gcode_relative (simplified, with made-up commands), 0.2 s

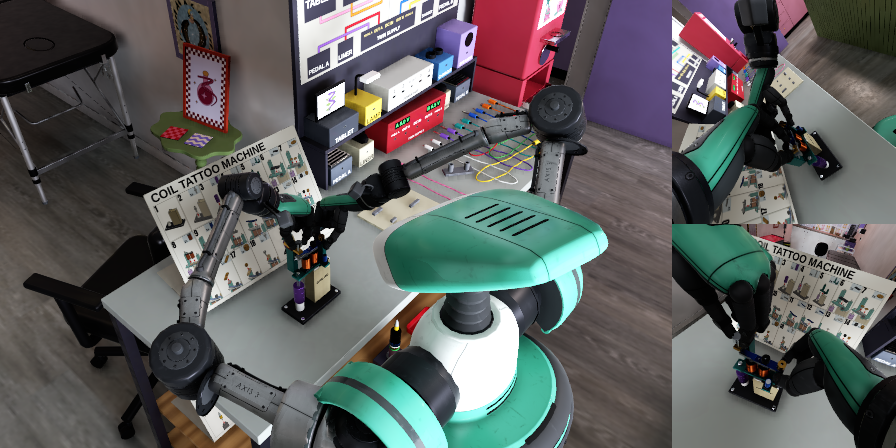R 466 -148 1061, 2 44 -90, 100 4 4, 3, tips 16 34 125, 16 59 126, 7 45 63, -10 43 56, -22 42 51. L 463 -74 1110, -1 -4 -100, 10 99 -4, 3, tips 13 -34 125, 17 -59 126, 7 -45 71, -10 -40 65, -21 -40 58. Base. Camera -223 566 1950, 51 -56 -65, -74 -67 0

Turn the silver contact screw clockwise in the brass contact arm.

T1 G91 G1 X0.0 Y0.0 Z0.0 A0.0 B0.0 C0.0 S0.0
T2 G91 G1 X0.0 Y0.0 Z0.0 A0.0 B0.0 C0.0 S0.0
T2 M100 (thumb) -1.2 10.0 2.3
T2 M100 (index) 0.3 -10.6 2.4
